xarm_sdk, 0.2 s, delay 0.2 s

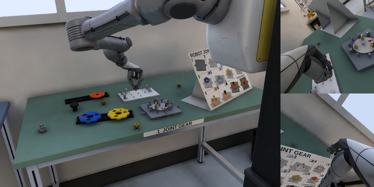R 559 -359 354, 0 0 -100, 100 0 0, 104, tips 9 -10 133, 25 112 135, 7 113 135, -11 113 131. L 660 188 88, 1 1 -100, -13 99 1, 3, tips 17 -40 133, 26 -56 134, 6 -62 135, -11 -44 66. Base. Camera -458 552 514, 88 -30 -37, -35 -94 -5
right.set_servo_cartesian([558.9, -358.7, 353.7, -179.9, -0.1, 90.0])
right.set_gripper_position(850)
right.move_thumb(8.8, -10.0, 133.1)
right.move_index(24.9, 112.3, 134.9)
right.move_middle(6.5, 112.7, 135.3)
right.move_ring(-11.4, 113.1, 131.3)
left.set_servo_cartesian([660.4, 187.9, 88.2, 179.7, 0.6, -172.7])
left.set_gripper_position(23)
left.move_thumb(16.9, -40.2, 133.3)
left.move_index(26.0, -56.4, 134.4)
left.move_middle(6.1, -62.1, 134.9)
left.move_ring(-10.7, -43.7, 65.6)
base.move(0.0, 0.0, 0.0)

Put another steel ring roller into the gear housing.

right.set_servo_cartesian([559.2, -358.8, 353.6, -179.9, 0.0, 90.0])
right.move_thumb(8.8, -9.9, 133.1)
right.move_index(24.9, 112.2, 134.9)
right.move_ring(-11.4, 113.1, 131.4)
left.set_servo_cartesian([543.1, 170.5, 91.4, 180.0, 0.2, -189.5])
left.set_gripper_position(0)
left.move_thumb(16.9, -51.2, 129.3)
left.move_index(24.4, -50.8, 132.3)
left.move_middle(6.5, -54.3, 131.9)
left.move_ring(-10.8, -45.5, 60.7)
base.move(-0.2, -0.1, 0.0)
